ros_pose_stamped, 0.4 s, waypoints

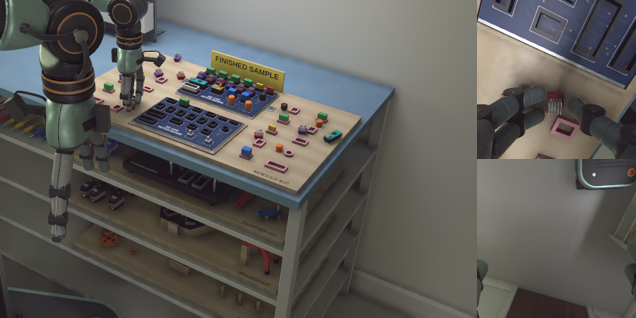R 327 -369 1069, 0 0 -100, 0 100 0, 126, tips 0 -75 146, 12 74 147, -12 74 147. L 201 328 816, 0 0 -100, -1 -100 0, 21, tips 0 19 146, 12 -18 146, -12 -18 146. Base. Camera 586 -1018 1584, -7 83 -55, 99 13 6
right_pose: {position: {x: 0.3272, y: -0.3695, z: 1.0691}, orientation: {x: 0.000, y: -1.000, z: -0.001, w: 0.001}}
right_gripper: {position: 0.1261}
right_thumb: {thumb_x: 0.0000, thumb_y: -0.0749, thumb_z: 0.1456}
right_index: {index_x: 0.0115, index_y: 0.0736, index_z: 0.1467}
right_middle: {middle_x: -0.0115, middle_y: 0.0736, middle_z: 0.1467}
left_pose: {position: {x: 0.2010, y: 0.3279, z: 0.8156}, orientation: {x: 1.000, y: -0.006, z: -0.002, w: 0.000}}
left_gripper: {position: 0.0208}
left_thumb: {thumb_x: 0.0000, thumb_y: 0.0194, thumb_z: 0.1457}
left_index: {index_x: 0.0115, index_y: -0.0185, index_z: 0.1463}
left_middle: {middle_x: -0.0115, middle_y: -0.0185, middle_z: 0.1463}
base: {forward: 0.0000, left: 0.0000, turn_left: 0.000}

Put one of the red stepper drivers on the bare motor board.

right_pose: {position: {x: 0.3274, y: -0.3695, z: 1.0690}, orientation: {x: 0.000, y: -1.000, z: 0.000, w: 0.001}}
left_pose: {position: {x: 0.2017, y: 0.3291, z: 0.8109}, orientation: {x: 1.000, y: -0.007, z: -0.001, w: 0.000}}
left_gripper: {position: 0.0200}
left_thumb: {thumb_x: 0.0000, thumb_y: 0.0171, thumb_z: 0.1457}
left_index: {index_x: 0.0115, index_y: -0.0172, index_z: 0.1463}
left_middle: {middle_x: -0.0115, middle_y: -0.0172, middle_z: 0.1464}
base: {forward: -0.0001, left: 0.0000, turn_left: 0.000}
